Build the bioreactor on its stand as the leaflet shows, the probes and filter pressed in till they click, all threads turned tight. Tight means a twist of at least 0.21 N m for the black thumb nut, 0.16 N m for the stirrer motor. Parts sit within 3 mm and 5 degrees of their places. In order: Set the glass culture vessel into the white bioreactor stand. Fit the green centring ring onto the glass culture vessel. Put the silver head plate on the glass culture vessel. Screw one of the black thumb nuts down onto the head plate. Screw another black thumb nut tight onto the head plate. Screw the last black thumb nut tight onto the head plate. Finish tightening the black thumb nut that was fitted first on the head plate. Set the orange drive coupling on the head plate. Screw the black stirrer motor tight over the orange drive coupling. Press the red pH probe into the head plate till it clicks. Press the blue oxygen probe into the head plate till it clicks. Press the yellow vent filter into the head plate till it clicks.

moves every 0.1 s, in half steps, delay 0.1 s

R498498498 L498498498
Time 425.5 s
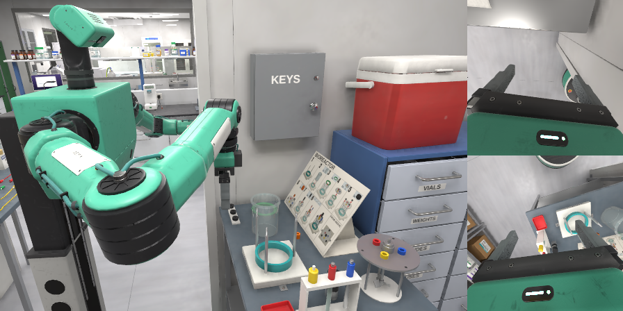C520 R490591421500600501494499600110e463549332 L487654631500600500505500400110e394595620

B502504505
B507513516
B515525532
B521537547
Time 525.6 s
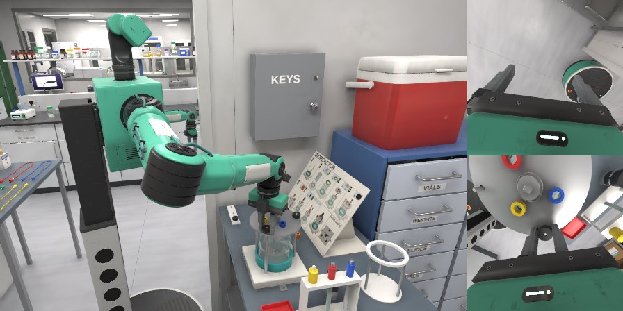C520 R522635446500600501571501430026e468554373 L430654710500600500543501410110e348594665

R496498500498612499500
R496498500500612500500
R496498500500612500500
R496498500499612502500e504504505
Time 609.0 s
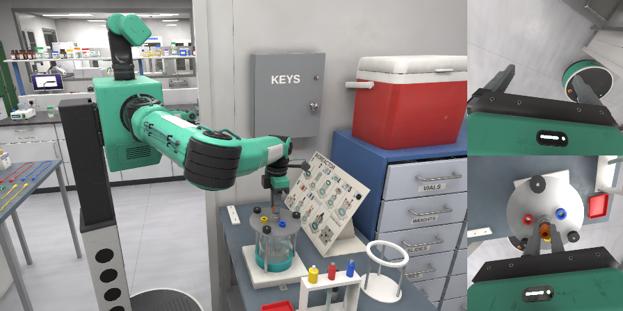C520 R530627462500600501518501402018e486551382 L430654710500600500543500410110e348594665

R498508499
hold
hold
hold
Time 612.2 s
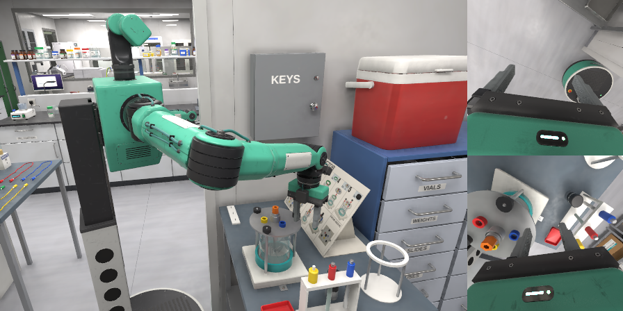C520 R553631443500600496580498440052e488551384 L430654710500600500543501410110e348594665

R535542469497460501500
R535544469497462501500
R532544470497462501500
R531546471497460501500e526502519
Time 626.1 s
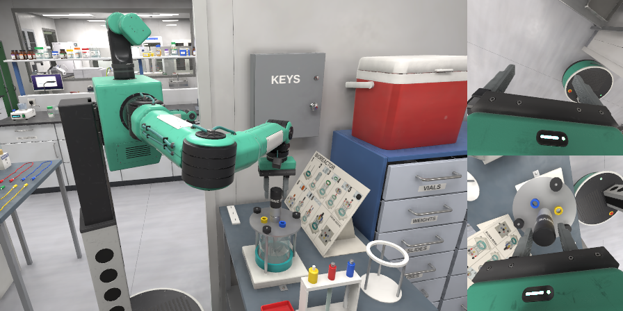C520 R530614463500600500401500486047e484550381 L430654710500600500543500410110e348593664

R499498497500386500500
R499498497500384500500
R498498499500386500500
R498498499500386500500
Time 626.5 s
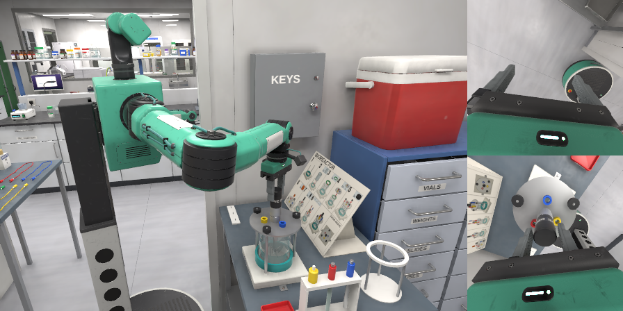C520 R530614463500600500452500412047e484551381 L430654710500600500543500410110e348593664

R498500499500386500500
R498500499500384500500
R498498499500384500500
R496498498500386500500e504494502
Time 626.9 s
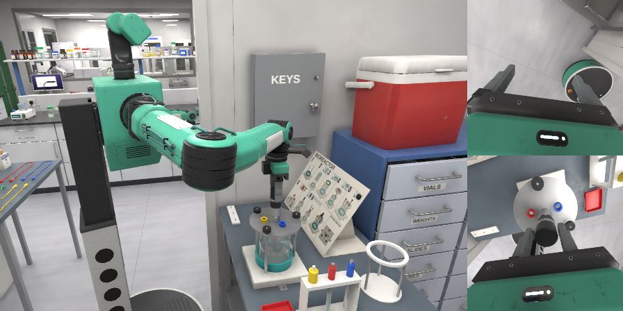C520 R530614463500600500522500403047e484551381 L430654710500600500543500410110e348593664

R499500497500386500500
R499500497500386500500
R496500498499386502500
R498496499499386502500
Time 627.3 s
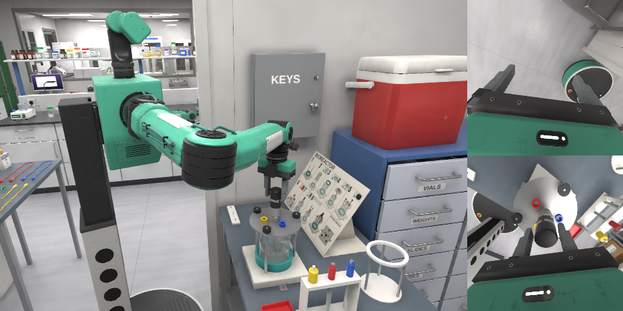C520 R530615463500600500591500459047e484550381 L430654710500600500543501410110e348593664

R498498499500386500500
R498500499500386500500
R498498499500384500500
R498498499499386502500
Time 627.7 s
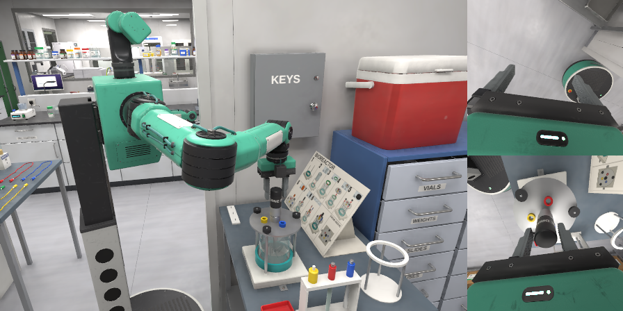C520 R530615463501600500595499530047e484550381 L430654710500600500543500410110e348593664

R497500496499386502500
R499500497499386502500
R498498499500414500500
R498498499500458500500
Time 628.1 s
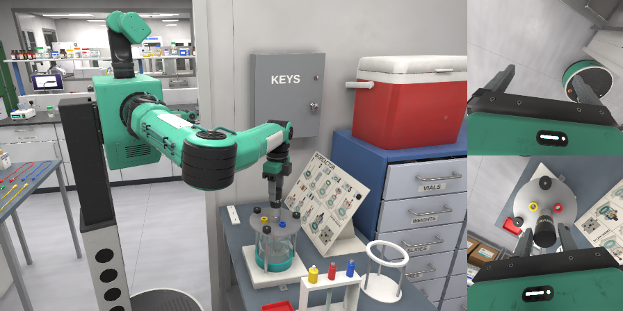C520 R530615463500600500539500592047e484550381 L430654710500600500543501410110e348593664

hold
hold
R498500499500508500482
R498500499500546500500
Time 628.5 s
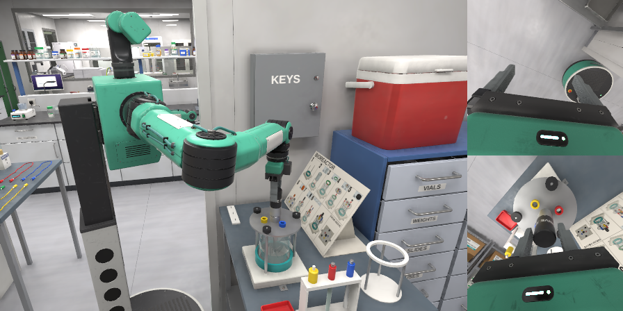C520 R530615463500600500536500593042e484550381 L430654710500600500543500410110e348593664

R496498498501588498500
R497498501501610498500
R497498501501614498500
R498498499501612498500
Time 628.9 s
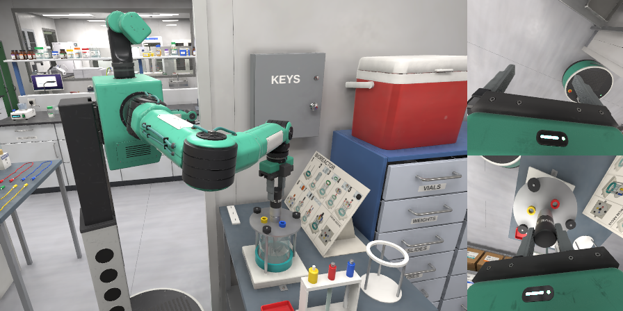C520 R530615462500600500588500547038e484551381 L430654710500600500543501410110e348593664

R498498499501612498500
R496498498501614498500
R496498500501614498500
R496498500501614498500
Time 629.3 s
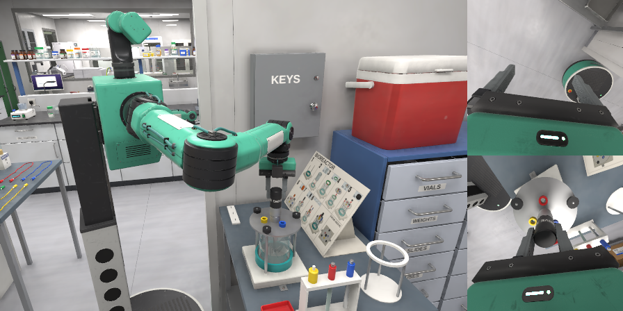C520 R530615463500600500597500478038e484551382 L430654710500600500543501410110e348593664

R496498500501612498500
R496498500499612497500
R496498500499614497500
R496496500499614497500
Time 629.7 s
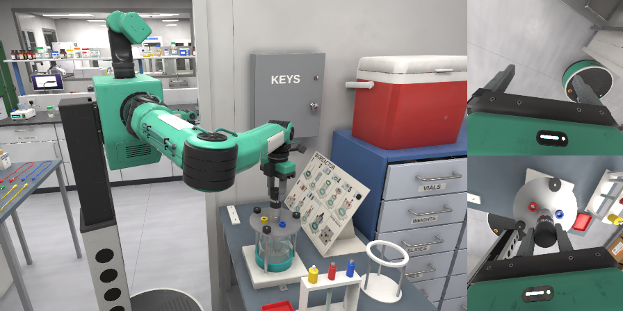C520 R530615462499600501541501409038e484551381 L430654710500600501543501410110e348593664

R496496500499612497500
R496496500499612497500
R495496502499614497500
R495496502499614497500
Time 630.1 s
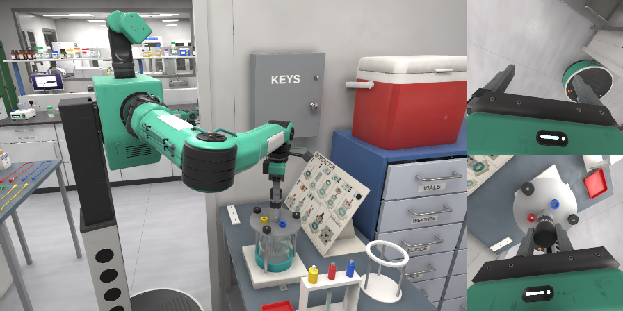C520 R531615462500600501462501408038e484551381 L430654709500600501543501410110e348593664

R495496502498612499500
R495496502500612500500
R495496502500614500500
R495496502500614500500e505496503
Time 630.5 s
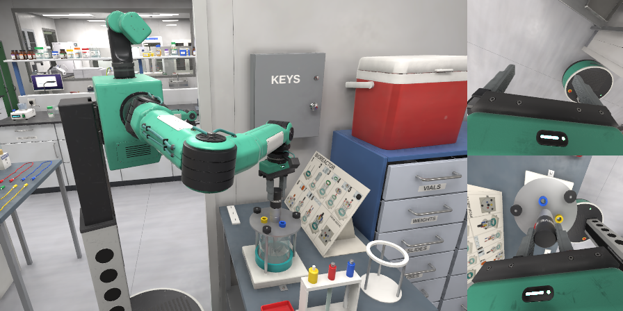C520 R530615462500600501406500465038e484551381 L430654709500600501543501410110e348593664

R496496503500606500500
R496496503500574500500
R496496503500530500510
R496496503500466500500
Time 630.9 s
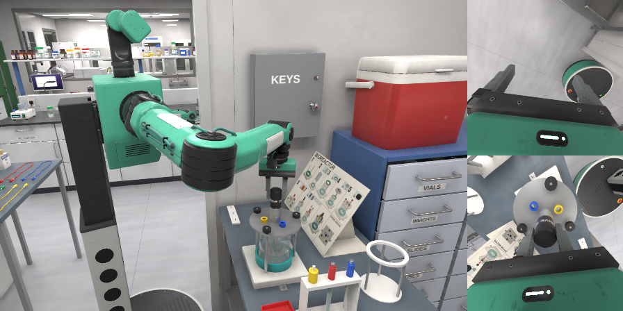C520 R530615462500600501401500517039e484551381 L430654709500600501543501410110e349592664

R497496501498414499500
R498498499500390500500
R499500497500386500500
R499500497500386500500
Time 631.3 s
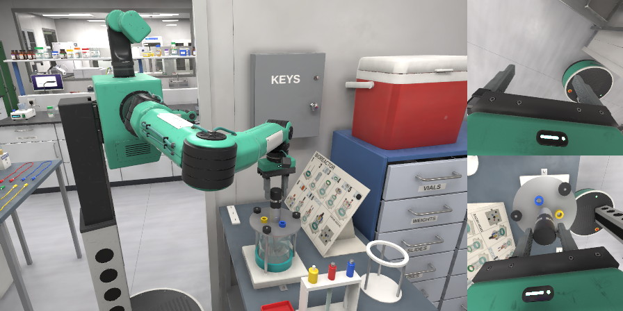C520 R530614463500600501409500459048e484551381 L430654710500600500543500410110e349592664

R496498498500386500500
R496498498500386500500
R498498499500386500500
R498500499500384500500
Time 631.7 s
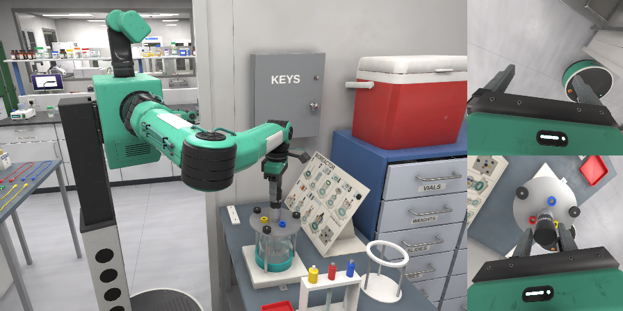C520 R530614463500600501478501402048e484551381 L430654710500600500543500410110e349592664

R498500499500384500500
R499498497500386500500
R499498497500386500500
R498498499499386502500
